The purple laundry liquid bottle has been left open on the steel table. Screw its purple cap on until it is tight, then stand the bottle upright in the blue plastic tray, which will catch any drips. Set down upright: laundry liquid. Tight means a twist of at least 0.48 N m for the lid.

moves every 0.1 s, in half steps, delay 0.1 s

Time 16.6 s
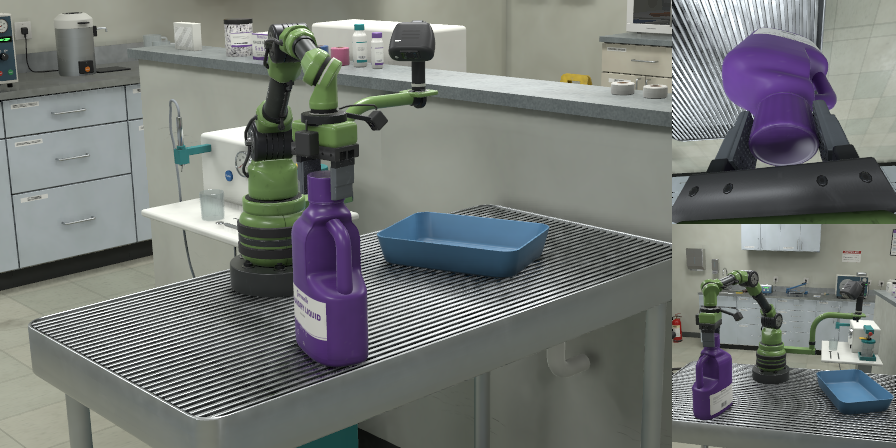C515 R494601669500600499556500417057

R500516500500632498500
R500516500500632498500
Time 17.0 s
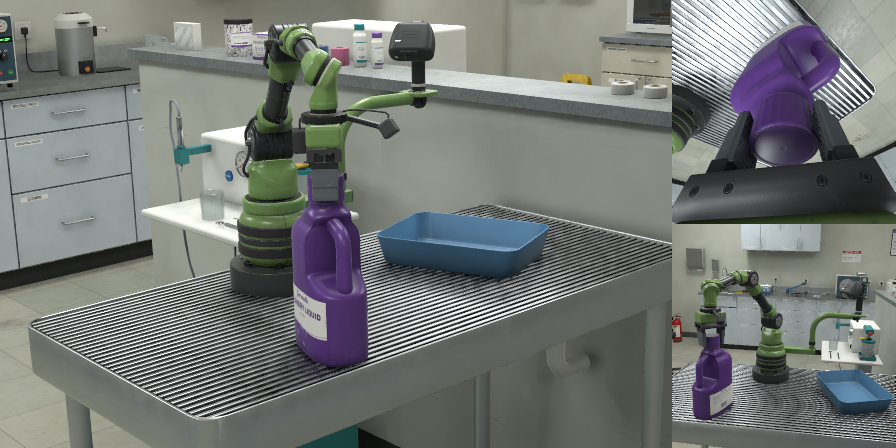C515 R494601669500600500489500401057

R500516500500592500500
R500516500500560500500
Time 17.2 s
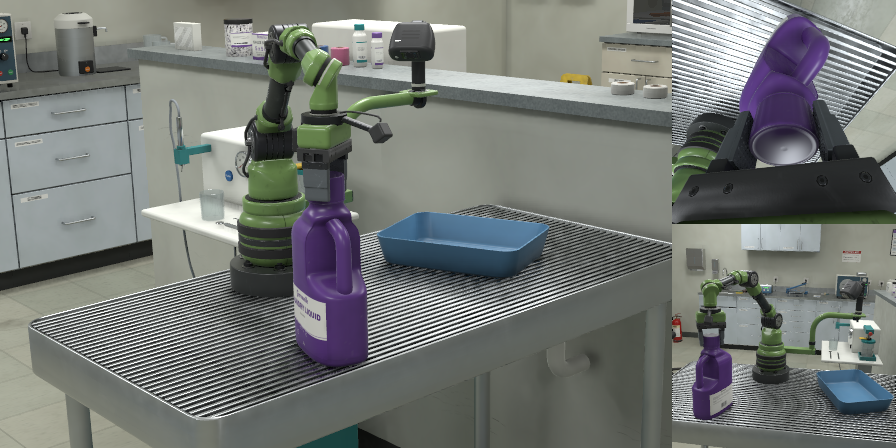C515 R494601669499600500452500412057

hold
hold
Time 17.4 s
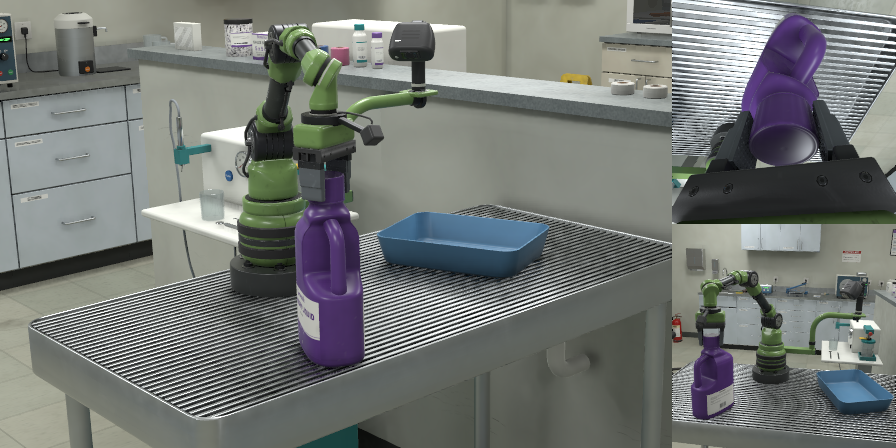C515 R494601669499600500443500418057

hold
hold
R500522500500520500500
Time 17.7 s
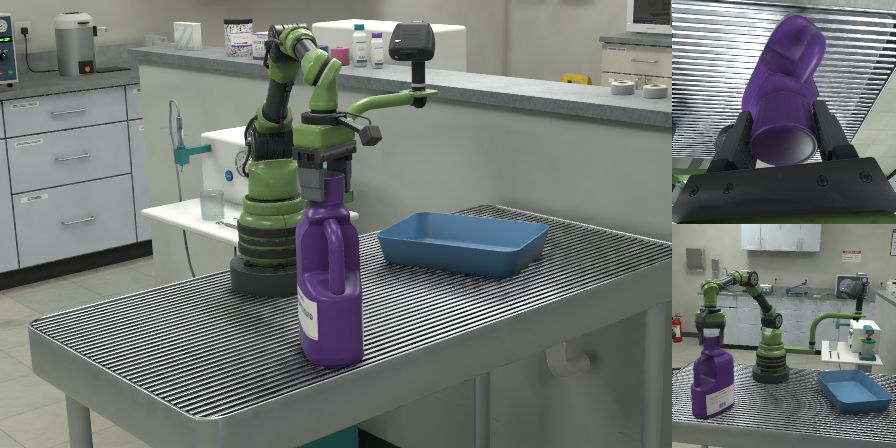C515 R494601669499600500441500419057

R500528500500536500500
R500528500500548500500
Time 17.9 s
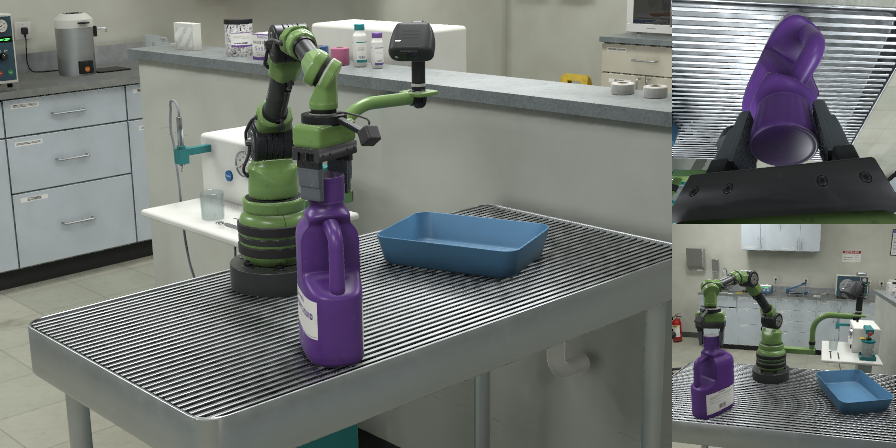C515 R494601669499600500435500424057

R500528498500548500500
R500528498500536500500
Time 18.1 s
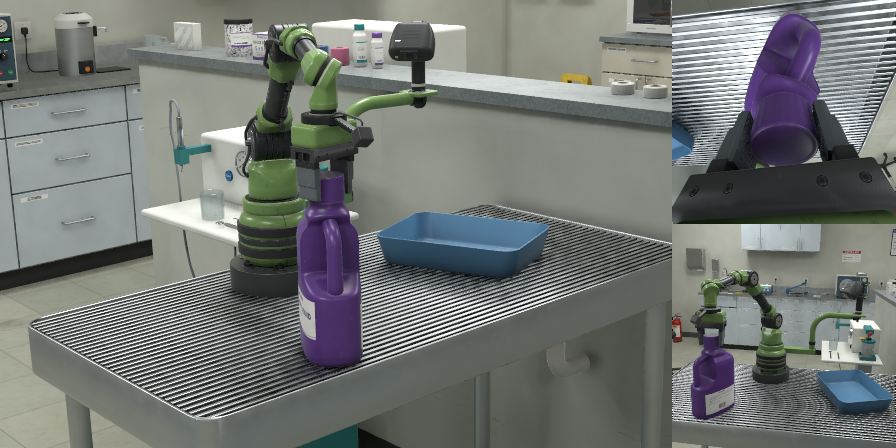C515 R494601669499600500425500434057

hold
hold
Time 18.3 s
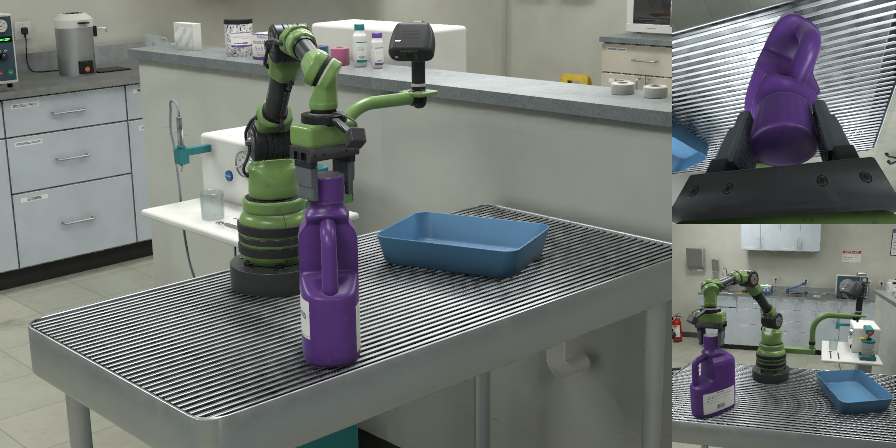C515 R494601669500600500421500439057

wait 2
R504500504500500500500
R508474512500494500500
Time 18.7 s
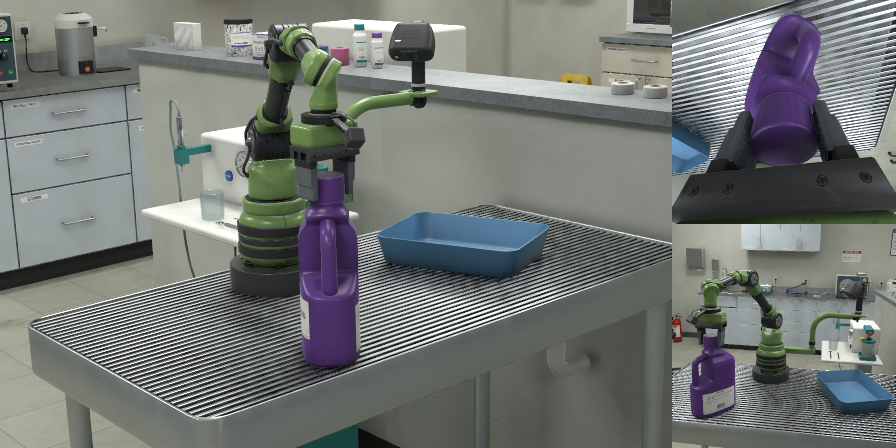C515 R494601669500600500421500439057

R520454532500484500500
R531438554500478498500
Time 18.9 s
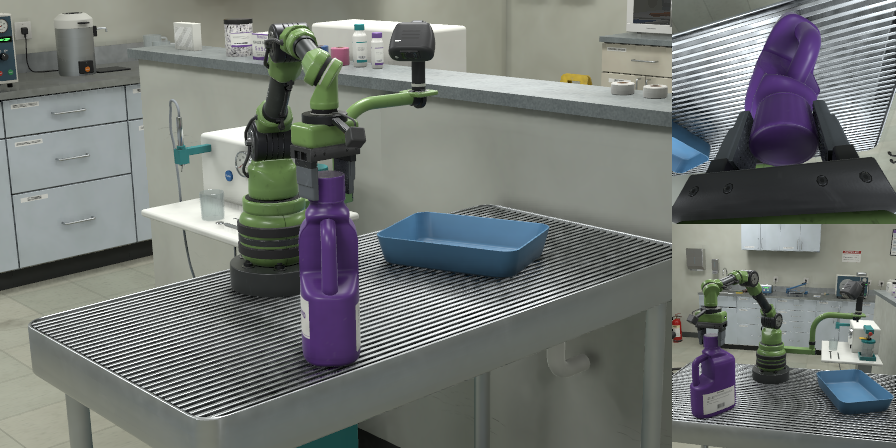C515 R495599670499600500422499437057

R543440577500474500500
R551442593502472500500
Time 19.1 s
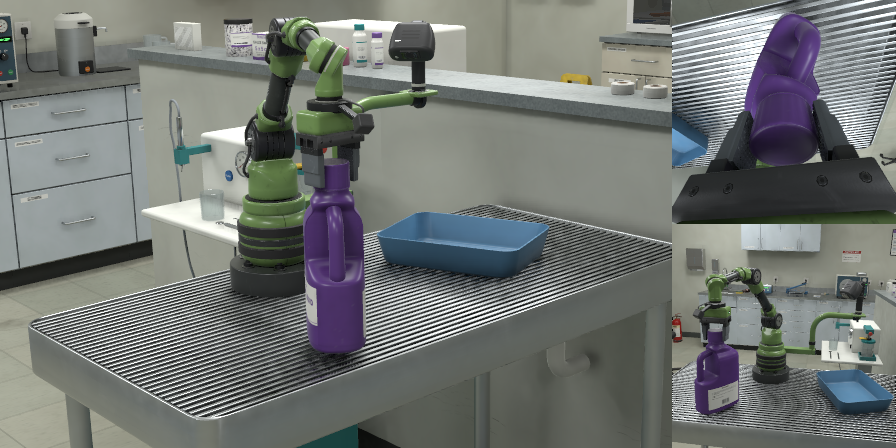C515 R498594675500600499427499432057

R558450603502472500500
R560458609502474498500
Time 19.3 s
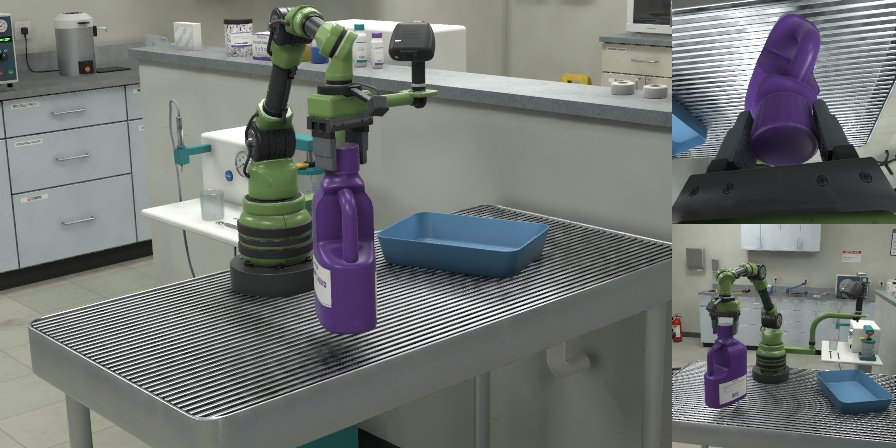C515 R502590681499600499431499427057

R562468611502476498500
R562472611502476500500
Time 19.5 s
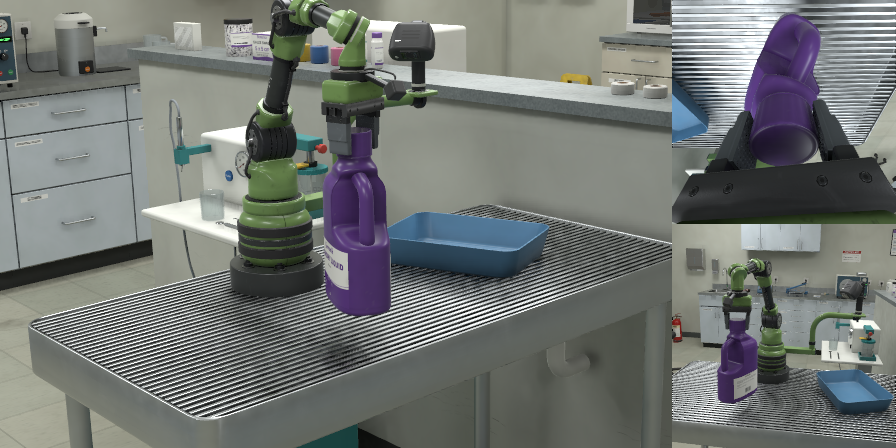C515 R508586693500600499439499421057

R564476611500476500500
R564480613500474500500
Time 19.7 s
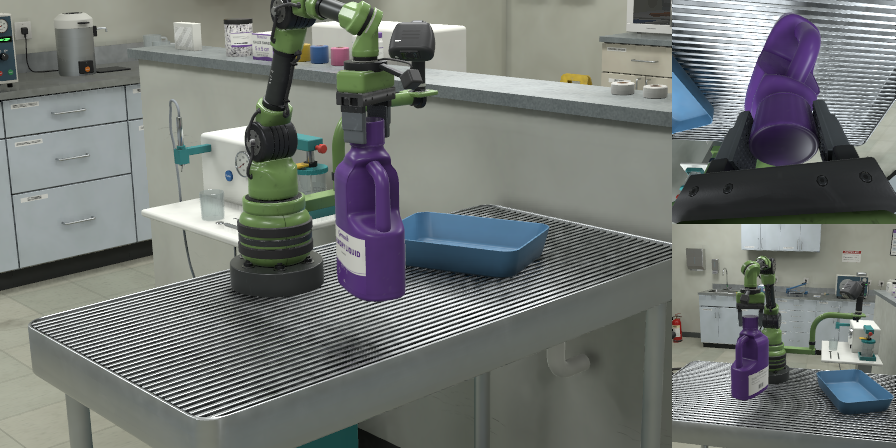C515 R512584700500600500444499417057

R564484613502474498500
R564486615502474498500
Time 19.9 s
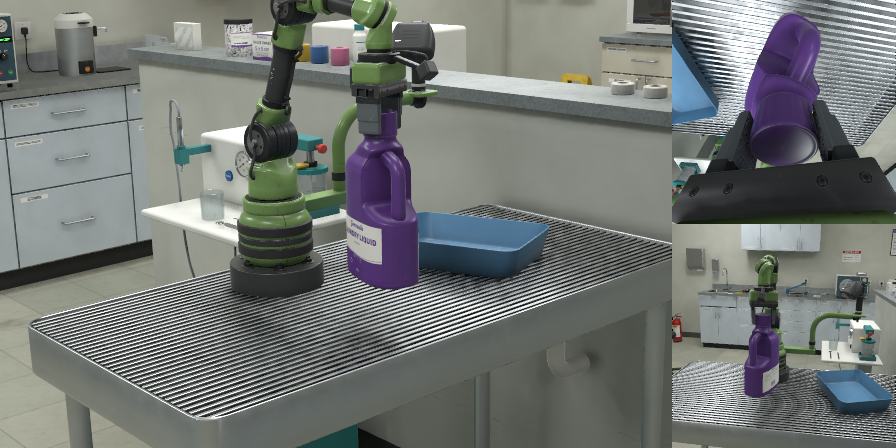C515 R519582713499600499452499412057

R564488615502476500500
R564488615502476500500
